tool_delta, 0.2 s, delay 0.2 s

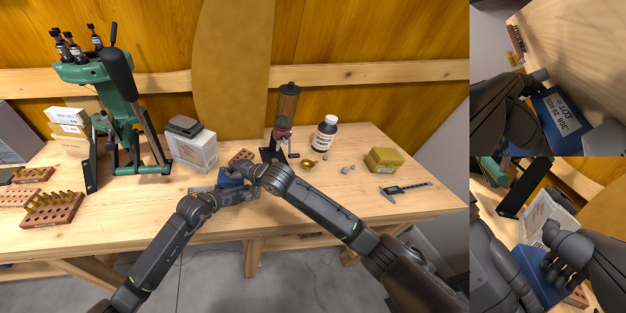R -2 492 409, -27 93 25, -56 -37 75, 0, tips 46 76 58, 18 53 105, 4 38 97, -9 37 95, -22 40 87. L -13 551 400, 3 48 88, -99 -8 8, 81, tips 1 15 99, 19 -90 101, 4 -88 102, -11 -104 94, -24 -99 77. Camera 1386, 0 69 73, 100 0 0

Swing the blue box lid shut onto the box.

R500496508501500500500t500500500i500500500m500498502r500499500l505499499 L501500502500500500498t508496503i500503501m500503501r500500500l500499499
